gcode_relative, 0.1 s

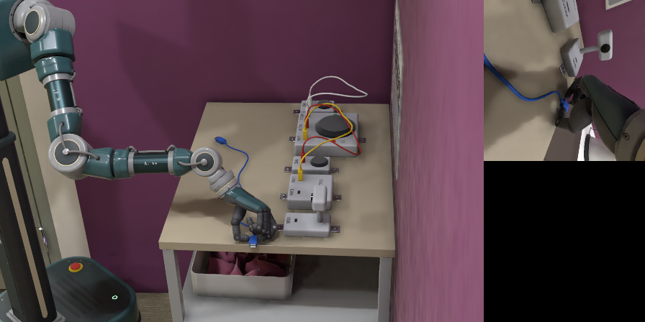R 145 -770 800, -39 -38 -84, 69 -72 0, 12, tips 17 28 106, 17 66 107, 6 44 74, -10 40 66, -22 39 60. Base. Camera -860 -1865 1981, 56 63 -54, 72 -70 -6

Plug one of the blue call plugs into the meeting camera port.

G91 G1 X0.0 Y0.0 Z0.0 A0.0 B0.0 C0.0 S8.0
M100 (index) -0.9 -2.4 0.2
